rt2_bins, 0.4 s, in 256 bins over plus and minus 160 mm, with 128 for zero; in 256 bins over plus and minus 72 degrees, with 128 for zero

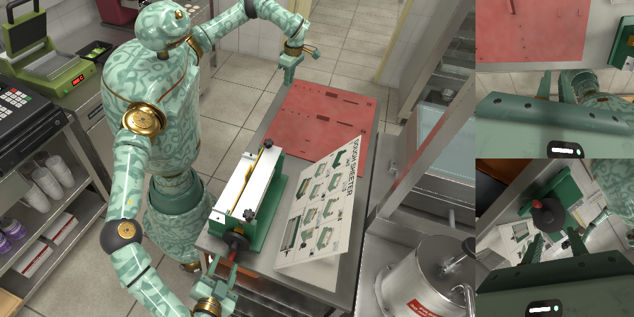R 374 -495 984, 10 97 -23, -88 19 43, 48. L 482 201 1137, 1 1 -100, -46 -89 -1, 16. Base. Camera 453 -793 1780, -11 65 -75, 98 18 1

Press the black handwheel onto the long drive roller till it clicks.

1 128 128 128 128 128 128 145 128 128 128 128 128 128 219 128 128 128
